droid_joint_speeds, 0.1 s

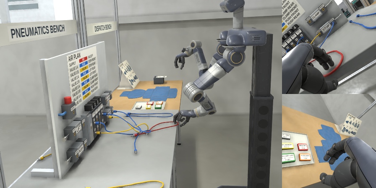R joints 31 34 10 121 -3 -106 -6, 412 -459 1151, 16 -13 -98, 77 -60 21, 27, tips 15 26 124, 24 68 126, 6 68 125, -10 40 66, -21 39 59. L joints 9 48 -137 86 -23 -94 131, 408 11 846, 55 -2 -84, -84 3 -55, 28, tips 15 -26 124, 24 -69 126, 6 -69 125, -10 -40 66, -22 -39 59. Torso joints 691. Base. Camera 324 2021 1557, 16 -96 -24, -99 -15 -5

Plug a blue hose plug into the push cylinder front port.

[0.00, 0.00, 0.00, 0.00, 0.00, 0.00, 0.00, 0.72, 0.000, 0.000, 0.000, 0.000, 0.000, 0.000, 0.000, 0.000, 0.000, 0.000, 0.000, 0.000, 0.000, 0.000, 0.000, 0.00, 0.00, 0.00, 0.00, 0.00, 0.00, 0.00, 0.75, -0.001, -0.049, -0.001, 0.001, 0.060, 0.000, 0.000, 0.047, 0.007, 0.000, 0.000, 0.000, 0.000, 0.000, 0.000, 0.000, 0.000, 0.000, 0.00]
